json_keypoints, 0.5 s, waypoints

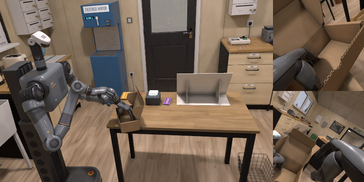R 465 -30 1077, 40 18 -90, 89 16 43, 40, tips 16 19 123, 26 75 125, 6 75 124, -15 75 121. L 522 133 827, -4 -1 -100, -100 4 4, 89, tips 17 2 124, 29 -103 125, 6 -103 124, -17 -99 122. Base. Camera 808 -1218 1725, -12 89 -44, 99 9 -8
{"right": {"points": [416.7, -51.7, 1184.6, 438.0, -34.8, 1064.0, 491.1, -24.9, 1089.5], "thumb": [16.5, 19.0, 123.3], "index": [26.1, 75.0, 124.7], "middle": [5.6, 75.5, 124.3], "ring": [-15.1, 75.0, 121.5]}, "left": {"points": [526.8, 134.3, 946.9, 467.8, 135.4, 829.1, 576.4, 131.2, 824.9], "thumb": [16.8, 2.3, 123.7], "index": [28.7, -102.6, 124.7], "middle": [5.6, -103.3, 124.3], "ring": [-17.3, -99.3, 122.2]}, "base": [0.0, 0.0, 0.000]}

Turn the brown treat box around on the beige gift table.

{"right": {"points": [416.6, -51.5, 1184.5, 437.8, -34.6, 1063.9, 491.0, -24.8, 1089.4], "thumb": [16.6, 19.0, 123.4], "index": [26.1, 74.5, 124.4], "middle": [5.6, 74.7, 124.2], "ring": [-15.3, 74.8, 121.4]}, "left": {"points": [533.7, 151.9, 967.1, 472.3, 164.9, 849.5, 585.3, 139.1, 844.9], "thumb": [22.8, 20.3, 118.7], "index": [28.4, -101.7, 125.3], "middle": [5.6, -107.2, 122.9], "ring": [-19.3, -118.7, 114.7]}}
